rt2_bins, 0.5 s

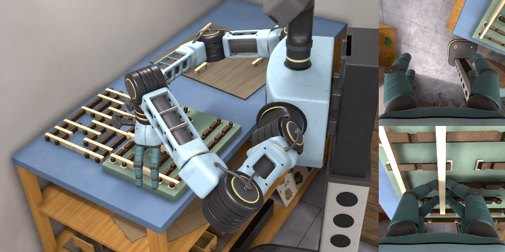R 467 -1 865, 0 1 -100, -35 -94 -1, 6, tips 19 -11 130, 19 12 131, -19 12 131, -19 -10 131. L 342 330 1086, 0 0 -100, 0 -100 0, 112, tips 19 65 131, 19 -65 131, -19 -65 131, -19 65 131. Base. Camera -12 1232 1911, 23 -77 -60, -97 -24 -6

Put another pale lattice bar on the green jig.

0 127 128 124 128 128 128 255 128 136 122 129 115 117 129 115 116 129 140 118 128 128 128 128 128 128 0 128 128 128 128 128 128 128 128 128 128 128 128 128 128 128
